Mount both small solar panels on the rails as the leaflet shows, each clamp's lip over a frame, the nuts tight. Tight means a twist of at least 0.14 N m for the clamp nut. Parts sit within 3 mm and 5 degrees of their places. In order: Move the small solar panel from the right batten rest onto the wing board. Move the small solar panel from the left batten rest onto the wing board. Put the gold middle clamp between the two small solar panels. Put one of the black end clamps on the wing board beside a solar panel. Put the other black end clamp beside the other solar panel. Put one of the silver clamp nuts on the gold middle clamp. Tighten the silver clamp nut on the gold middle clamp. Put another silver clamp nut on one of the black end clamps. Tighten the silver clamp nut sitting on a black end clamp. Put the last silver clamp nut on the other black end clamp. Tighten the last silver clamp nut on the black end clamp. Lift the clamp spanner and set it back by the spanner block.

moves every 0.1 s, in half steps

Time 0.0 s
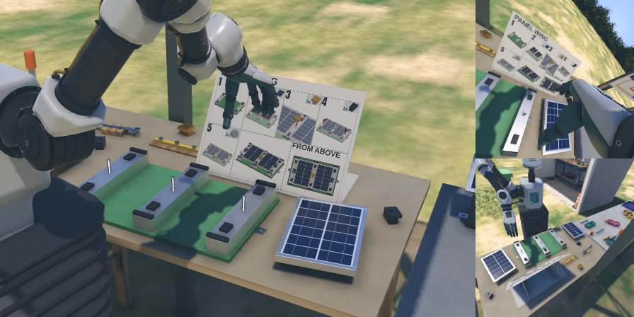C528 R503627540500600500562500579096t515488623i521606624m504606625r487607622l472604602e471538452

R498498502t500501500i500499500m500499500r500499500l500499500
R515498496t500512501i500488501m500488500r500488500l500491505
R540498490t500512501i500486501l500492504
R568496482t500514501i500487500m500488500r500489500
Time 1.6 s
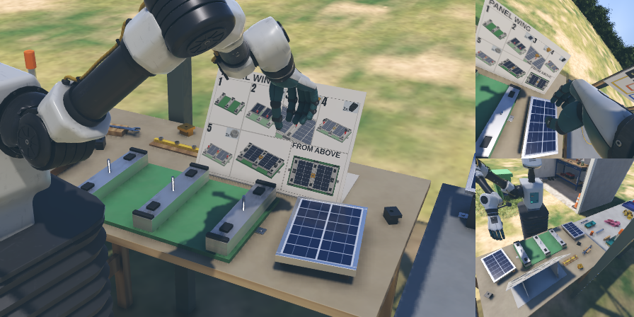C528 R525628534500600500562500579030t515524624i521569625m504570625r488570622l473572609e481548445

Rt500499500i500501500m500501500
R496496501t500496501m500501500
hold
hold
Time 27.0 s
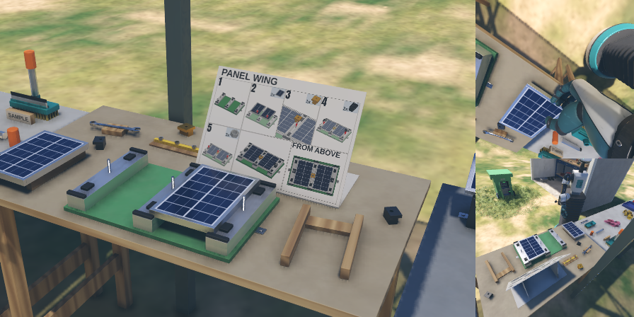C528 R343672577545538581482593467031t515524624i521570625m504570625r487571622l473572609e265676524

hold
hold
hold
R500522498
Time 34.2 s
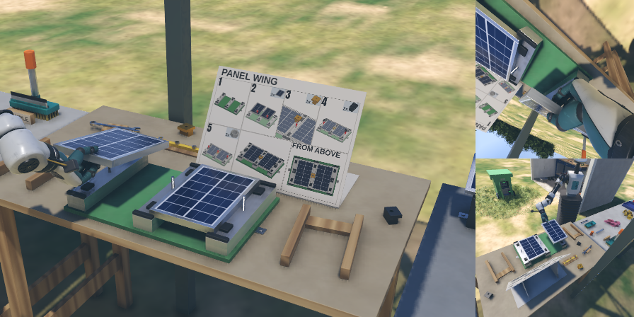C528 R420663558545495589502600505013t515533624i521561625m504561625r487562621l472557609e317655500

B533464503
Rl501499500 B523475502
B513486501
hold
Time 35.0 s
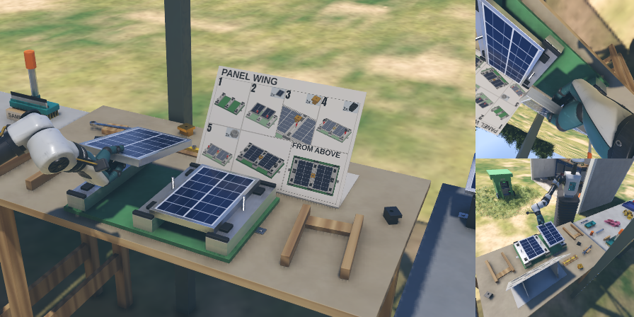C528 R433661557544494590503600505013t515533624i521561625m504561625r487562621l473557609e332655497

hold
hold
hold
hold
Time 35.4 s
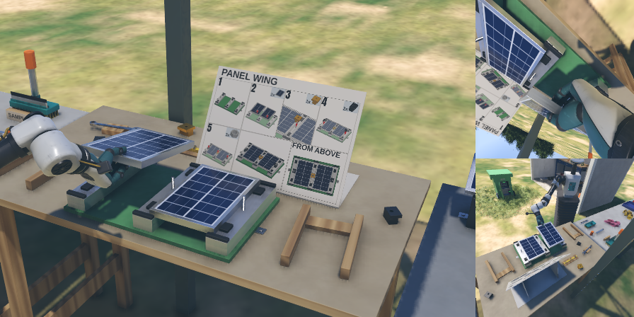C528 R434662556544494590503600505013t515533624i521561625m504561625r487562621l473557609e332655497

hold
R496498499
R494520497505502497500
R491544494
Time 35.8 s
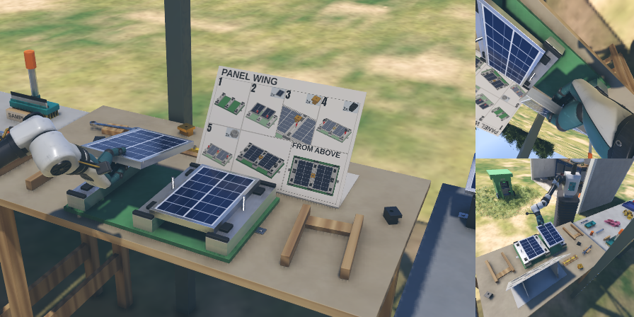C528 R433663556544494589503600505013t515533624i521561625m504561625r487561621l473557609e331656496

R488556496505502497500
R492546499
R494526501
R496508501502500498500
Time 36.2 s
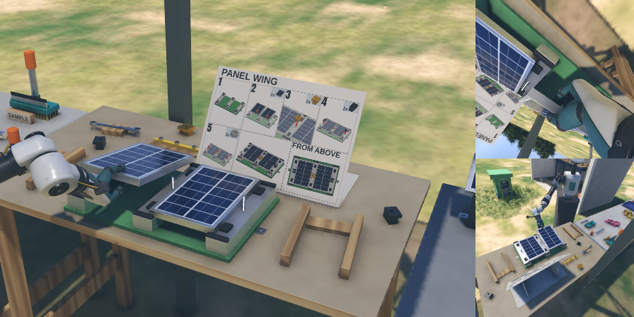C528 R433674555545493589504600506013t515533624i521561625m504561625r487561621l473557609e329659496

hold
hold
hold
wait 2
R498492502
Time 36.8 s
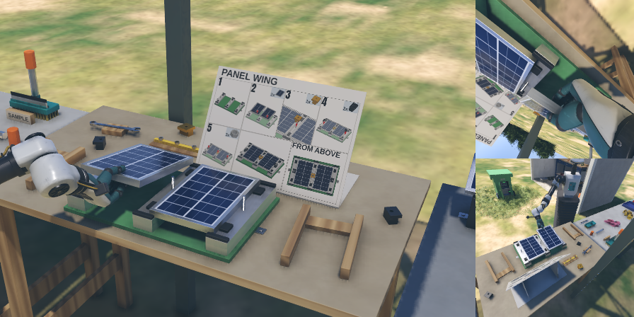C528 R433674556545493589504600506013t515533624i521561625m504561625r487561621l473557609e329659496

hold
hold
R496492501
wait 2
R496498501
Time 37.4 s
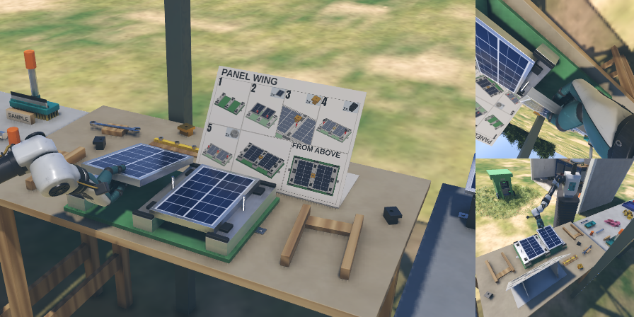C528 R433674556545493589504600506013t515533624i521561625m504561625r487561621l473557609e329659496

R496502501
R496506501
R498506502
R498508502
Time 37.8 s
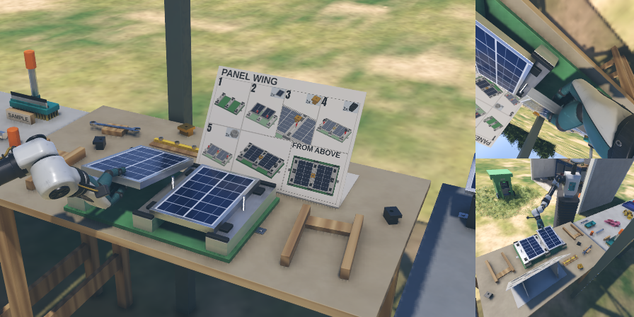C528 R433676556545493589504600506013t515533624i521561625m504561625r487561621l473557609e328660496

R496508499
R494508499498500502500
R494508499491500505500
R496508499487500506500
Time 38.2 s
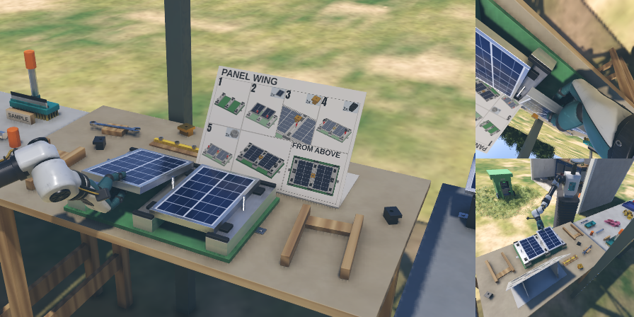C528 R433678555545495589503600504013t515533624i521561625m504561625r487561621l473557609e329660497

R496510499487500508500
R496510499484500510500t503531486l501498499
R496510499484500510500
R496510499484500510500
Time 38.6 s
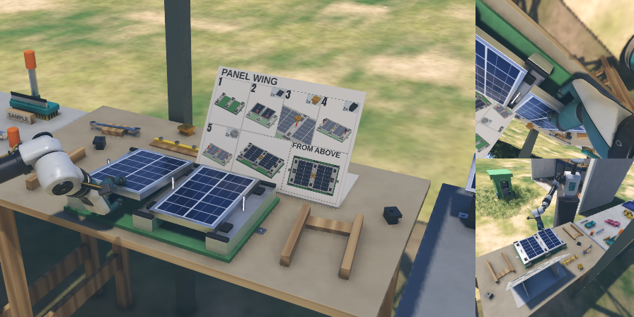C528 R432682555545509589497600492012t515534623i521561626m504562626r487562621l472560609e330658501

R496512501484500510500
R496512501484498510500
R496512501482498511500t504528487m501489495
R496510499482500511500
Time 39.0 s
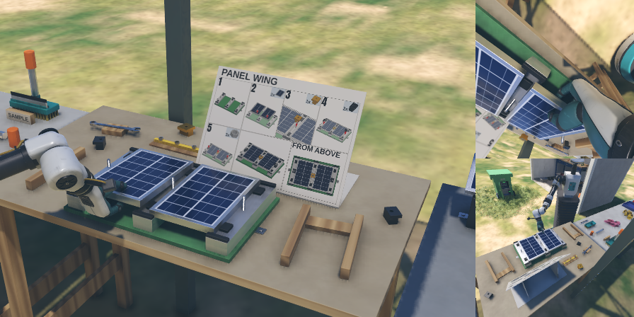C528 R432685555544520588492598481012t515535623i520562626m504562626r487563621l472563610e332656506

R496510501480500513500t503521491i500484494m501491496r500498500l501495499
Rt501507498i500494498m500497499r500499500l501498499
R496500501t499499501i500501500m499501500r500501500l500500499
Rt500497501i499503500m499503500r500503499l500501499
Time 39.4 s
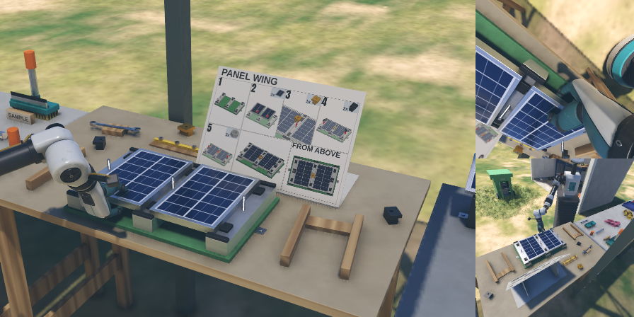C528 R432688555543529585488596473015t515533623i521563626m504563627r487564622l473566610e333654509

Rt500496500i499505500m500505500r500504499l500503500
Rt500491500i500508499m500509499r500508500l500508500
Rt500491500i500506499m500506499r500505501l500506500
Rt500495501i501503500m500502499r500502501
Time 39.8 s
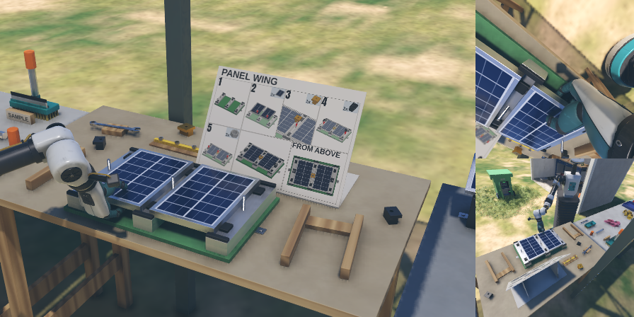C528 R432688555542530585487595473030t515525624i520570625m504571626r487571621l473573610e333653510

Rl500500499
Ri500499500
Rl500499500
Ri500499500
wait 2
R489498480
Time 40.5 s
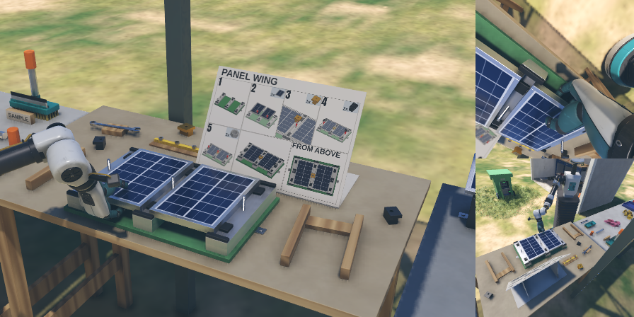C528 R432688555542530586487595473031t515524624i521570626m504570625r487571622l473573609e333653510

R478496460
R473494443498500500500
R470486445
R471468443
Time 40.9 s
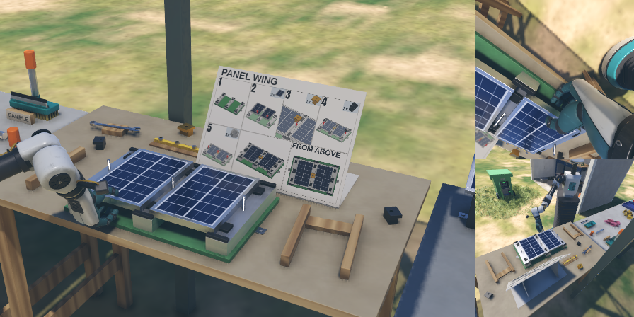C528 R427687544542531585487595472031t515524624i521570626m504570625r487571622l473573609e330658500

R467450442
R470442447500500500500
R474450457
R486468475
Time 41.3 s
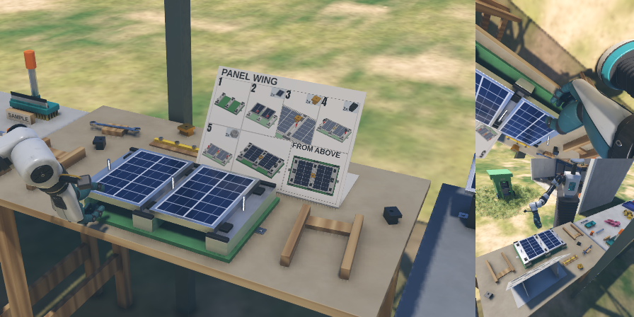C528 R422677534543531585486595472031t515524624i521570626m504570625r487571622l473573609e327658485

hold
R498496502
hold
hold
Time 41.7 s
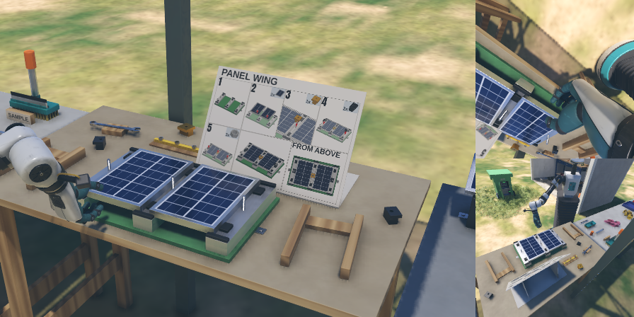C528 R422677534542531585486595472031t515524624i521570626m504570625r487571622l473573609e327658484

Rt500499500i500502500m500499499
Rt500492502i499511502m501491494r501495497l500499500
Rt500479502i497523502m501478478r502478485l503486495
Rt500470499i495527499m502478464r502472467l506469479
Rt500473497i495523496m503485460r501477454l506469462
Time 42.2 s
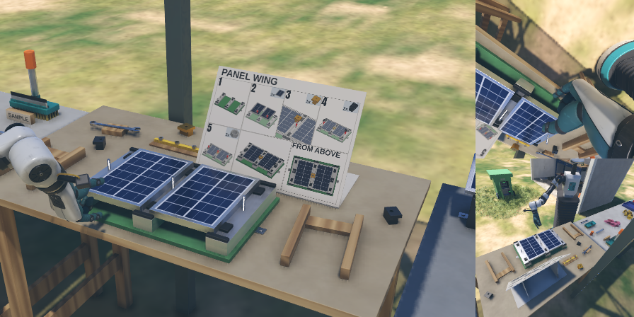C528 R422677534542531585486595472051t514504626i518593628m505548602r489549605l477555602e327658483

Ri497513496m502495474r501490464l502484459
Rt501493498m500499488r501499480l500497473
Rm500500495l500501491
Rr500501496l501500498
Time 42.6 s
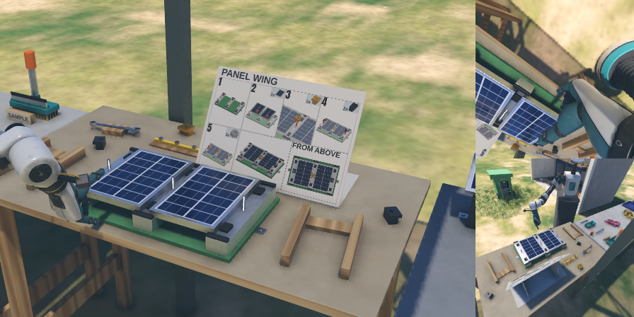C528 R422677534542531585486595472071t515488623i515605624m506544576r490539569l478539562e327658484

Rr500500498l501500498
Rr500500499
hold
R497494495496496497500t500516501i500490501
R500492486491492493500t500517500i500488502
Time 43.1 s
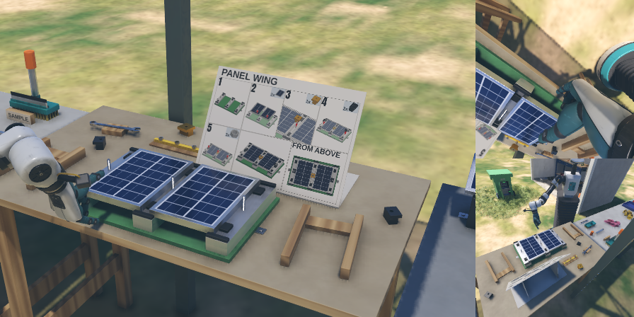C528 R422677533541532585488595470060t515497624i515599625m506544574r490540566l479539560e327658483

R504488476484486487500t500514497i500488500
R507488469478480482500t500510491i500488491
R508486465475476480500t501511484i500489487
R506486462475476478500t501510489i501490489
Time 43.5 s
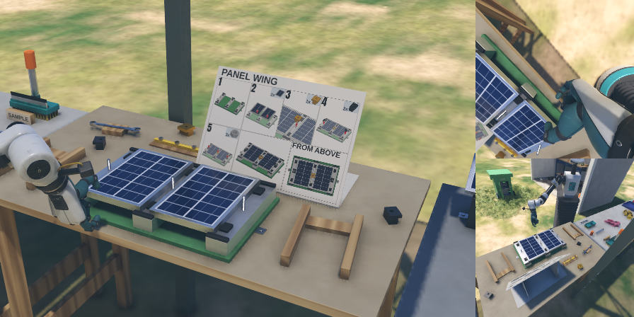C528 R424676527534540585504590457034t517513612i515582615m506544574r490540566l479539560e328656482

R506486462473476478500t499508499i500491497m500500498r500501498l500500498
R506486460473476479500t499501497i500497494m500499500r500501500l500500499
R506486462473476481500t499504498i500496499m500500499r500500499
R504486462473476481500t500497496i500503496m500500501r500500501l500500501
